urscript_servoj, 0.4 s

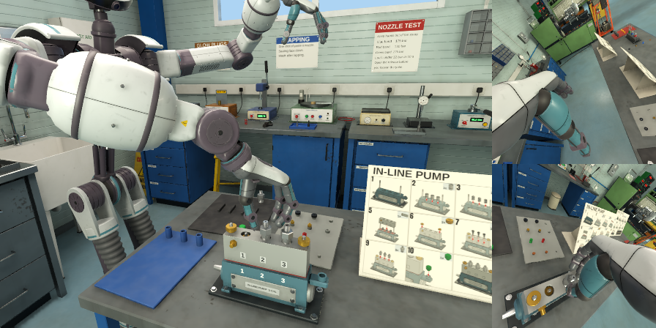R joints 110 58 -119 104 87 -33 5, 688 -249 207, 1 -1 -100, 75 66 0, 35, tips 21 30 153, 33 85 155, 9 85 154. L joints 106 61 -58 106 71 -105 52, 638 371 630, -1 0 -100, -96 -27 1, 119, tips 21 14 152, 30 -130 154, 6 -130 154. Torso joints 557. Base. Camera 873 -817 540, -36 88 -32, 93 37 -3
servoj([1.9199, 1.0155, -2.0736, 1.8115, 1.5152, -0.5698, 0.0843]) # right
rq_move(181) # right
set_thumb([0.021, 0.030, 0.153]) # right
set_index([0.033, 0.085, 0.155]) # right
set_middle([0.009, 0.085, 0.154]) # right
servoj([1.8443, 1.0671, -1.0181, 1.8545, 1.2360, -1.8318, 0.8999]) # left
rq_move(0) # left
set_thumb([0.021, 0.014, 0.152]) # left
set_index([0.030, -0.130, 0.154]) # left
set_middle([0.006, -0.130, 0.154]) # left
set_torso([0.557])
set_base([0.000, 0.000, 0.0000])

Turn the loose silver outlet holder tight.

servoj([1.6600, 1.0043, -1.7282, 1.6459, 1.9351, -0.8249, -0.7337]) # right
set_thumb([0.021, 0.031, 0.153]) # right
set_middle([0.009, 0.085, 0.155]) # right
servoj([1.8389, 1.0661, -1.0216, 1.8517, 1.2342, -1.8284, 0.8988]) # left
set_torso([0.559])
set_base([0.000, 0.000, -0.0004])
